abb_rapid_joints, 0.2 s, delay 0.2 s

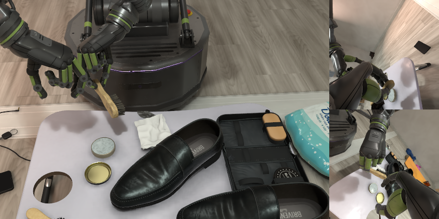R joints 67 29 -74 55 -76 68 94, 579 -161 425, 15 -3 -99, -14 99 -5, 46, tips 15 17 124, 24 77 126, 6 77 125, -10 40 66, -21 39 59. L joints 67 12 -109 89 4 -40 52, 483 -97 368, 47 0 -88, -37 91 -20, 6, tips 15 -34 124, 23 -55 125, 5 -56 125, -10 -43 56, -22 -42 51. Torso joints 20. Camera 1152 13 883, -74 5 -67, 7 100 0
T_ROB_R: MoveAbsJ [67.3,29.1,-74.1,54.6,-75.5,68.2,94.0], vmax, fine, tool0;
T_ROB_R: g_MoveTo 45.7;
T_ROB_R: Set_thumb [15.4,16.7,124.1];
T_ROB_R: Set_index [23.6,77.5,125.6];
T_ROB_R: Set_middle [6.4,77.4,125.1];
T_ROB_R: Set_ring [-9.6,39.9,65.8];
T_ROB_R: Set_little [-21.0,39.3,59.2];
T_ROB_L: MoveAbsJ [66.7,12.4,-109.3,89.3,4.5,-39.7,51.5], vmax, fine, tool0;
T_ROB_L: g_MoveTo 6.2;
T_ROB_L: Set_thumb [15.0,-34.4,124.0];
T_ROB_L: Set_index [22.9,-55.3,125.0];
T_ROB_L: Set_middle [4.7,-55.9,124.8];
T_ROB_L: Set_ring [-10.1,-43.3,55.8];
T_ROB_L: Set_little [-22.1,-42.2,51.0];
Set_torso [20.2];

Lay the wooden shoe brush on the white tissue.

T_ROB_R: MoveAbsJ [66.9,33.2,-70.7,46.7,-71.2,70.3,91.6], vmax, fine, tool0;
T_ROB_R: g_MoveTo 45.9;
T_ROB_R: Set_thumb [15.4,16.5,124.1];
T_ROB_R: Set_index [23.4,78.1,125.8];
T_ROB_R: Set_middle [6.3,77.9,125.3];
T_ROB_R: Set_ring [-9.6,39.8,65.7];
T_ROB_R: Set_little [-20.8,39.4,59.3];
T_ROB_L: MoveAbsJ [66.7,12.4,-109.3,89.4,4.5,-39.8,51.5], vmax, fine, tool0;
T_ROB_L: g_MoveTo 0.0;
T_ROB_L: Set_thumb [17.1,-60.4,113.0];
T_ROB_L: Set_index [20.5,-41.3,119.0];
T_ROB_L: Set_middle [4.9,-42.8,118.1];
T_ROB_L: Set_ring [-10.2,-43.5,55.6];
T_ROB_L: Set_little [-21.8,-42.2,51.1];
